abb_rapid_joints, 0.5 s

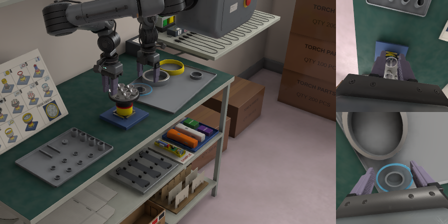R joints 76 26 -125 90 -49 -12 65, 410 -166 65, -1 0 -100, -100 2 1, 84. L joints 75 44 -108 120 -70 -23 73, 330 192 177, 0 0 -100, 100 -2 0, 30. Torso joints 592. Base. Camera -791 1467 1125, 47 -71 -53, -82 -57 4
T_ROB_R: MoveAbsJ [75.9,25.5,-125.3,90.0,-48.6,-12.2,65.2], vmax, fine, tool0;
T_ROB_R: g_MoveTo 83.7;
T_ROB_L: MoveAbsJ [75.3,43.8,-108.2,120.0,-69.9,-23.3,72.6], vmax, fine, tool0;
T_ROB_L: g_MoveTo 29.8;
Set_torso [592.3];
Set_base [0.0,0.0,0.0];

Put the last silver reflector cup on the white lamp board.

T_ROB_R: MoveAbsJ [76.0,25.6,-125.3,90.1,-48.6,-12.2,65.2], vmax, fine, tool0;
T_ROB_L: MoveAbsJ [75.5,35.8,-107.7,116.9,-71.4,-22.2,78.6], vmax, fine, tool0;
T_ROB_L: g_MoveTo 27.7;
